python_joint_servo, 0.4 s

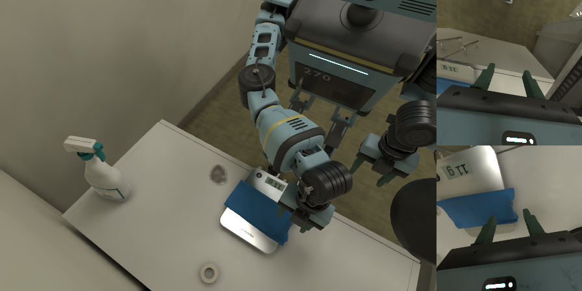R joints 119 -13 -82 46 76 -96 58, 591 86 874, 7 -7 -100, 0 100 -7, 57. L joints 125 51 -81 129 -81 98 -102, 396 200 930, 1 0 -100, 1 100 0, 60. Torso joints 341. Camera 879 51 1528, -48 -32 -82, -55 84 -1
right.servo_j([2.072, -0.232, -1.423, 0.802, 1.333, -1.672, 1.018])
right.gripper.move(0.057)
left.servo_j([2.190, 0.891, -1.416, 2.253, -1.413, 1.703, -1.774])
left.gripper.move(0.060)
torso.move(0.341)

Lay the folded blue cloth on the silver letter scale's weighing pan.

right.servo_j([2.102, -0.213, -1.397, 0.828, 1.342, -1.709, 1.015])
right.gripper.move(0.070)
